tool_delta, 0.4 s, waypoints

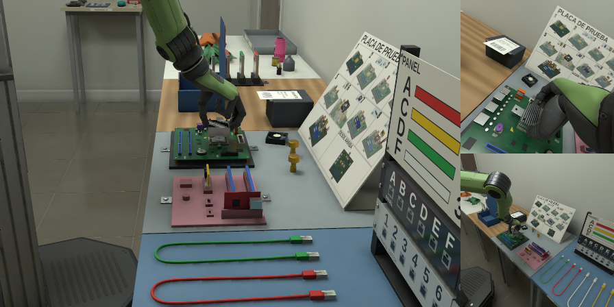R -18 403 1138, -5 99 11, 100 4 7, 45, tips 15 16 124, 24 76 125, 6 76 125, -10 43 56. Base. Camera 1273, 1 39 92, 100 -2 0

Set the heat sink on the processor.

R499499500497500497485t501521496i499489498m500490498r500499500
